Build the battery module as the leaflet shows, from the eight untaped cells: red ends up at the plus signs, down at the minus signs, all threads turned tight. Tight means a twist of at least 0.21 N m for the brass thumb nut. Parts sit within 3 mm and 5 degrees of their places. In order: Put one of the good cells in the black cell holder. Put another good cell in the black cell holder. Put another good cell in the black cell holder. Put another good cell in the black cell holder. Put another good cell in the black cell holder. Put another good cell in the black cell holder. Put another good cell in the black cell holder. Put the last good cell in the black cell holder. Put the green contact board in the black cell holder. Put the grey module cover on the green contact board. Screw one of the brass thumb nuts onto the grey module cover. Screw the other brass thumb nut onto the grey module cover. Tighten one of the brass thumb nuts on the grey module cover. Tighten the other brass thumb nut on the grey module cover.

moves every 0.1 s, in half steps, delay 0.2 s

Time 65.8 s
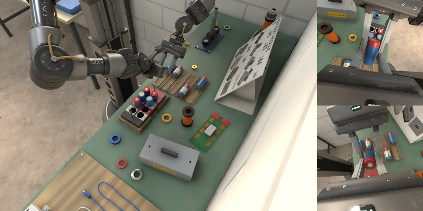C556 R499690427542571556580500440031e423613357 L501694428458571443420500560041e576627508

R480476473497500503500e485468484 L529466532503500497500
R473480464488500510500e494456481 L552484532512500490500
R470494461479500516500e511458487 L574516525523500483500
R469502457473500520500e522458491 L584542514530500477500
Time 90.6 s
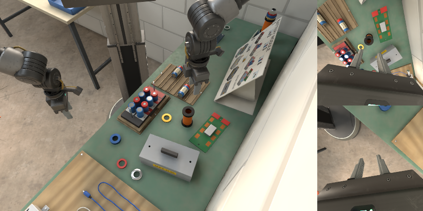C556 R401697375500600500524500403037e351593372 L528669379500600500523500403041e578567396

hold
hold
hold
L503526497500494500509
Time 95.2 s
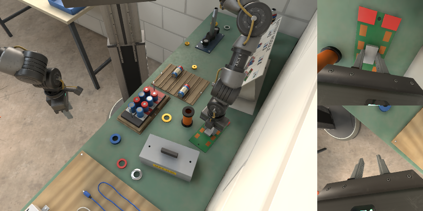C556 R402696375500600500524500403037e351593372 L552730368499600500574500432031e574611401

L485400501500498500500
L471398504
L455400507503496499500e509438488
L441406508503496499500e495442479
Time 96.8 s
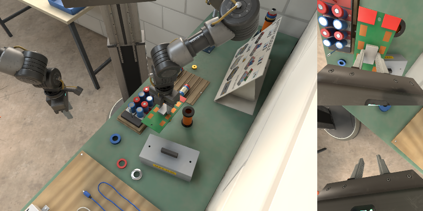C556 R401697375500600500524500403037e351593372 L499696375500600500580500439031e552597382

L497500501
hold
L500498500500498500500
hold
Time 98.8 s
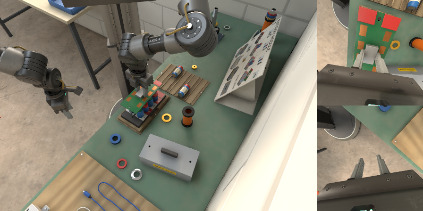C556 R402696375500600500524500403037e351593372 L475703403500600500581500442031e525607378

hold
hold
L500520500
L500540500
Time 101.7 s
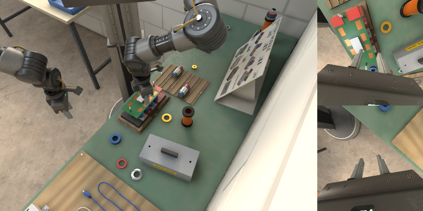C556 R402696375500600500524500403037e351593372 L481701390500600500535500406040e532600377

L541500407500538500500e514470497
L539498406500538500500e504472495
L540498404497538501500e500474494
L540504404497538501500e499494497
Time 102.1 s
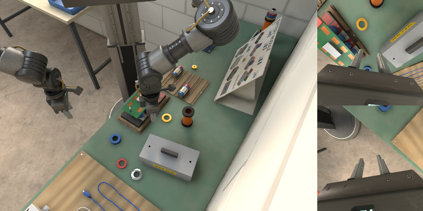C556 R402696375500600500524500403037e351593372 L489702370500600501509501400040e537595377

L540506404498538499500e492508499
L540516410500536500500
L537524418500534500500
L529522434500528500500
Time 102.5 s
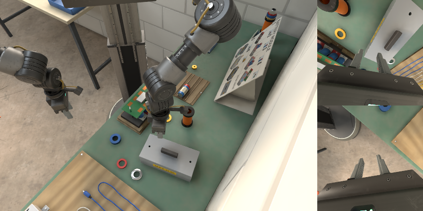C556 R402696375500600500524500403037e351593372 L497702350500600500482500402040e537593376

L517516453498520499500
L509510476498510499500
L503504491
L503502499
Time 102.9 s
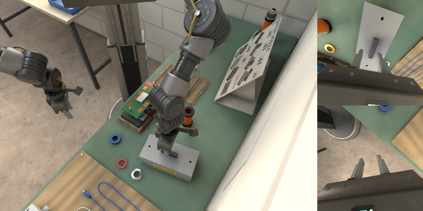C556 R402697375500600500524500403037e351593372 L504707336500600501463501407040e530597376

hold
L500500500
hold
hold
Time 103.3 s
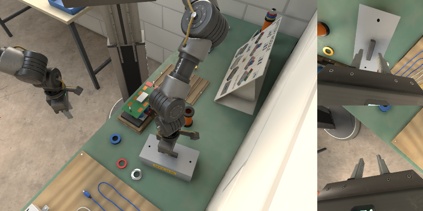C556 R402696375500600500524500403037e351593372 L504707335500600500462500408040e529597376

hold
L500516500500502500500
L500534500
L500542500
L499536497
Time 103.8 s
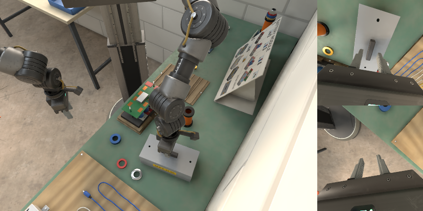C556 R402696375500600500524500403037e351593372 L504708335500600500461500408040e528598376

L500522500
hold
hold
L500500500499500502460
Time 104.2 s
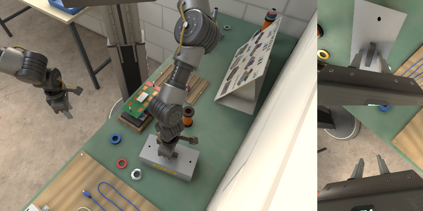C556 R401697375500600500524500403037e351593372 L504715335500600501461501408040e524604377

L500500500
hold
hold
hold
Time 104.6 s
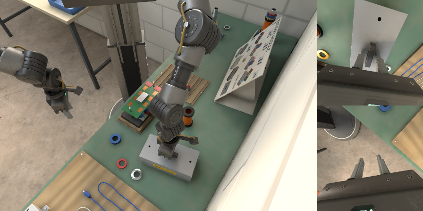C556 R402696375500600500524500403037e351593372 L504715335499600500461500408022e525605377

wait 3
L500482500
L500460500
L500432500
L499412504500498500500
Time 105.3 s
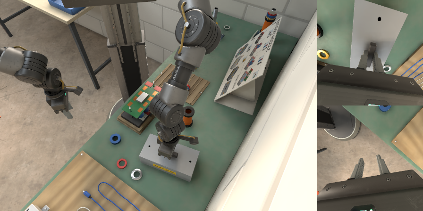C556 R402697375500600500524500403037e351593372 L504715335499600500461500408016e526604377

L494404515500488500500
L489406530501476498500
L485416539501466498500
L482424542502464501500
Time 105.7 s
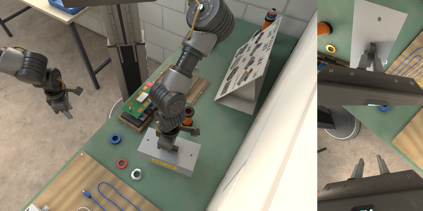C556 R402696375500600500524500403037e351593372 L504699336499600500464499407016e533590375

L480434548502462501500
L478446554502462501500
L476458559500462500500
L474468563500462500500
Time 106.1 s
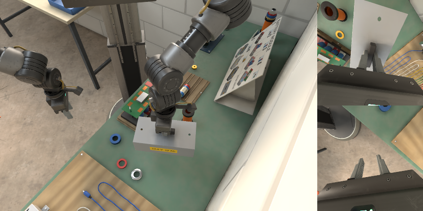C556 R402696375500600500524500403037e351593372 L500683344500600500488500401016e541580376

L472478569502462501500
L468488574502462501500
L467496577502462501500
L466498579502462501500
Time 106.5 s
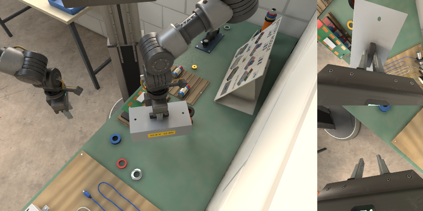C556 R402696375500600500524500403037e351593372 L495676357500600499516499401016e545578377

L467498577503464499500
L467500577501464498500
L467500577500462500500e465504491
L468502580500462500500e453494489
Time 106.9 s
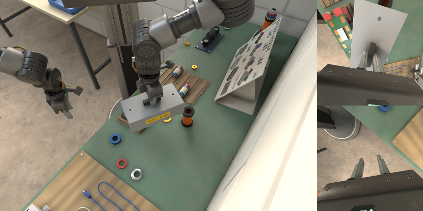C556 R402696375500600500524500403037e351593372 L488676373500600500542500409016e543581376

L469506576502462501500e450500490
L470514574502462501500e450516492
L473516567502464501500e448524496
L476518557501468498500
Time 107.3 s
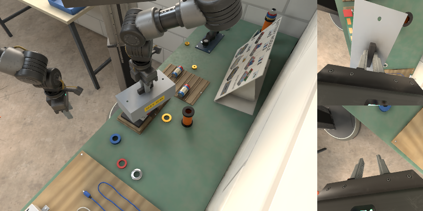C556 R402697375500600500524500403037e351593372 L481677389500600500564500424016e534582374

L482516542501478498500
L487510529500488500500e467504498
L494504517e480488497
L497500507e486484497
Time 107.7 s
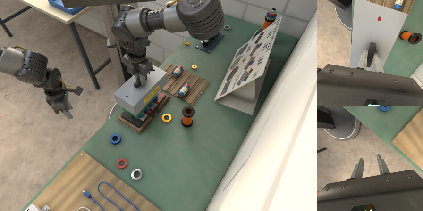C556 R402696375500600500524500403037e351593372 L476680400500600500580500439016e524587373

Le492490499
hold
hold
L502524501500498500500
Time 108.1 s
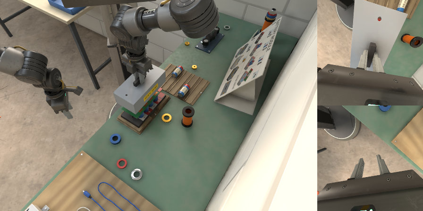C556 R402697375500600500524500403037e351593372 L475681403500600500581500441016e521585373

L502548501
L501564503
L500564500
L500556500
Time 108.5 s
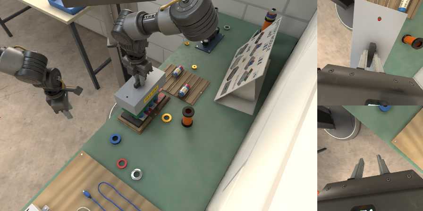C556 R401696375500600500524500403037e351593372 L475686403500600500581500442016e521589373

L499544502
L499532502
L499524502
L500518500
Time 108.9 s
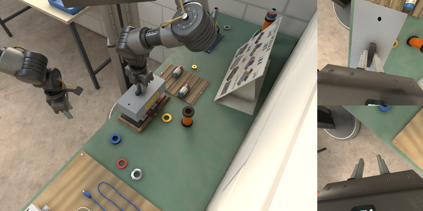C556 R402696375500600500524500403037e351593372 L475699403500600500581500442016e522601376

L500514500
L500508500
hold
hold
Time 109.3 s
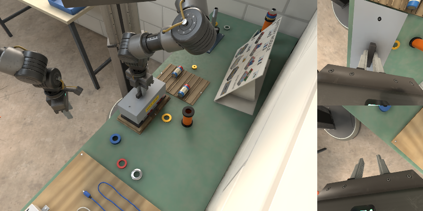C556 R402696375500600500524500403037e351593372 L475703403500600500581500442016e522603377

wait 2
L500512500e497504501
L500522500e499512504
L502520501e500512504
hold
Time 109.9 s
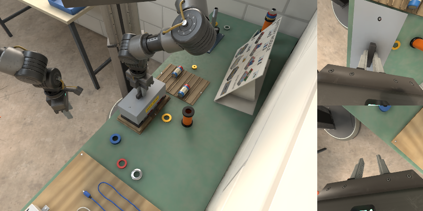C556 R402696375500600500524500403037e351593372 L475704403500600500581500442016e522604377

hold
hold
L499500502503500499525
hold
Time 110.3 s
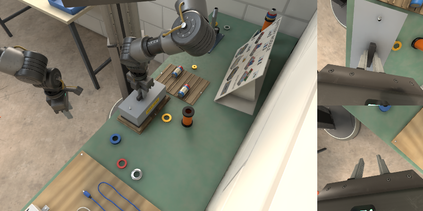C556 R402696375500600500524500403037e351593372 L476706402500600499581500442016e522606377

hold
hold
L500496500
L500476500
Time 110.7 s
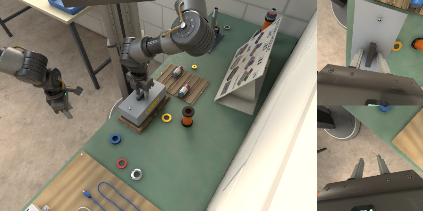C556 R402696375500600500524500403037e351593372 L475706403500600500581500442041e522606377

L500454500
L500444500
L502450501
L502468501
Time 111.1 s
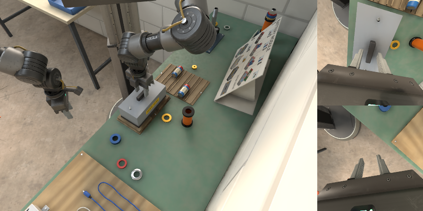C556 R402696375500600500524500403037e351593372 L475700403500600500581500442041e522602376

L502488501500500500500
L500500500
hold
hold
B500500501
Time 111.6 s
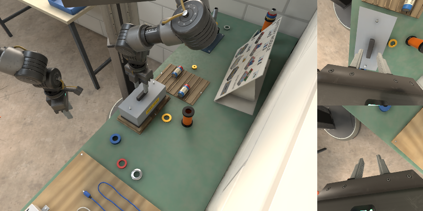C556 R402696375500600500524500403037e351593372 L476695403500600500581500442041e522597375

B500500507
B499500516
B498500526
R504498500 L504500501 B497500534
B497500542
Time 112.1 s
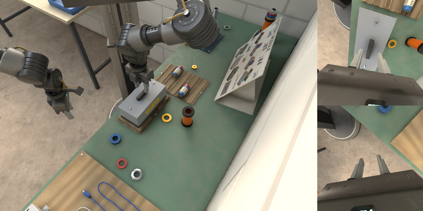C556 R403697374500600500526500403037e353593370 L477695403500600500582500443041e524597376

B497500550
R502500501 B497500557
B496500563
B495500569
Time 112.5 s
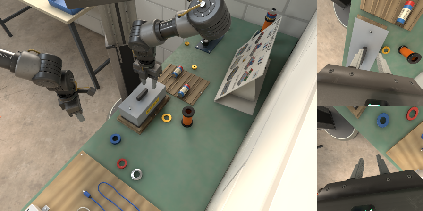C556 R416696370500600500537500407037e366593361 L486695408500600500588500453041e535597387

B495500574
B495500578
L501500503 B495500582
L502500501500498500500 B494500585
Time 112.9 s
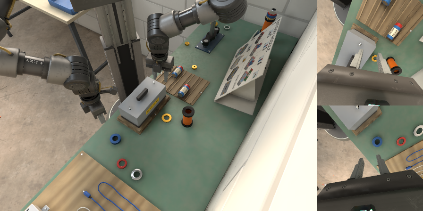C556 R438696368500600500554500416037e391593349 L499695418500600500596500471041e552597407

R502500501 B494500585
L499498502 B494500587
B494500587
B494500585
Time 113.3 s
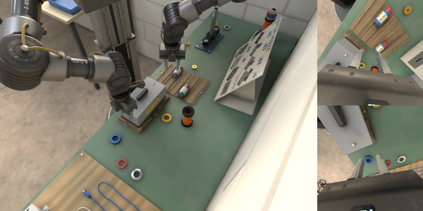C556 R465697370500600500573500431037e424593341 L512695434500600500600500496041e566597436

B494500585
B495500582
B495500576
B495500572
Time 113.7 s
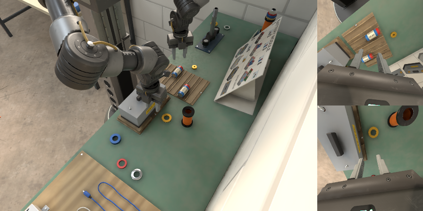C556 R491696380500600500587500451037e459593341 L521695453500600500598500521041e573597468

B495500568
L498500499 B496500560
R498500499 B496500553
R499500497 B497500546
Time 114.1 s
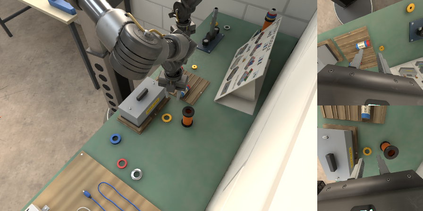C556 R511696393500600500596500471037e488593348 L525695471500600500591500541041e572597496

B497500539
B498500531
R498500499 L499500497500502500500 B498500521
B499500512
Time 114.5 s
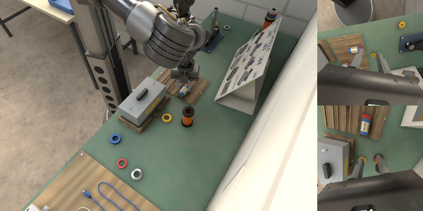C556 R523696403500600500599500485037e505593355 L525695483500600500585500553041e569597514

R497500497
hold
hold
hold
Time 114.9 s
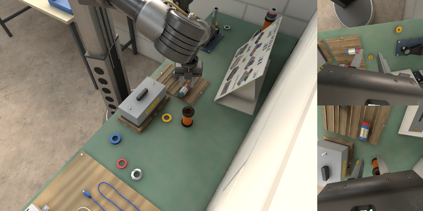C556 R526696407500600500599500489037e511593358 L525695486500600500583500556041e567597520

hold
R499498502500454500500 L499498502500454500500
R500498500500408500500 L500498500500408500500
R500498500500386500500e512482509 L500498500500386500500
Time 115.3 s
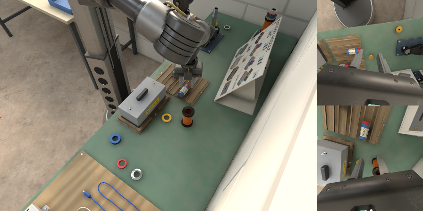C556 R526696407500600500600500491037e510593358 L525695486500600500582500558041e567597520

R500500500500384500500 L500500500500384500500
R500500500500382500500 L500500500502382501500
R500500500500382500500e498502499 L499500502502382501500e499510504
R500498500501382498500 L500500500500382500500
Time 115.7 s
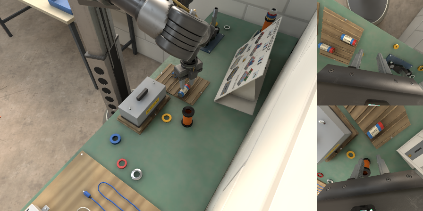C556 R526696406500600500582500557037e512590359 L525695486500600500526500597041e567600522

R500502504501390498505 L498500499500384500500e499504502
R506510524500422500500 L498500499502384501500e501490492
R515520551500456500500 L502502505502390501500
R523532577500470500500 L509516521500420500500e502508522
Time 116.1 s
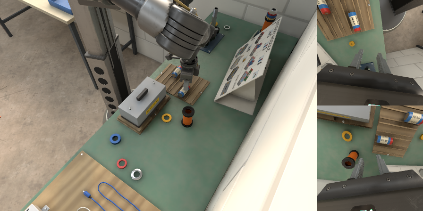C556 R525696407500600500514500599040e512590359 L525695486500600500446500584041e567602523

R527538593500470500500 L516534542500456500500
R531540601498470499500 L526552563500472500500
R530542603498470499500 L529562577500472500500
R530542603500468500500 L531566582500470500500
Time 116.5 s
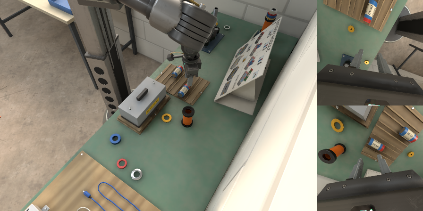C556 R530702420500600500486500599042e521595373 L526698489500600500409500541041e567603527

R529542600500468500500e530532607 L531566582500470500500
R529542598501468498500e523530609 L530566580498470499500e485530603
R529540598501468498500e513534607 L530562575498472499500
R529540600501468498500e500546598 L524550562501476498500
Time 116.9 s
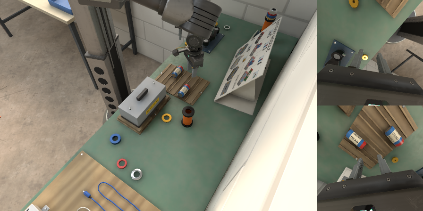C556 R536712444499600499462500592042e530604400 L533713508500600500402499518041e565613553

R527538593501470498500e491554593 L516534544500484500500
R521532574500476500500e484548571 L509518522500492500500
R515520551500484500500e486536550 L503506510500496500500
R509512527501492498500e488526526
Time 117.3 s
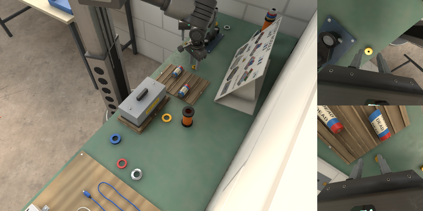C556 R542720462500600500444500583042e529612416 L538722519500600500400500504041e563616563

R503506510501496498500e493516508 L501500498
Re496508499
R500500500
hold
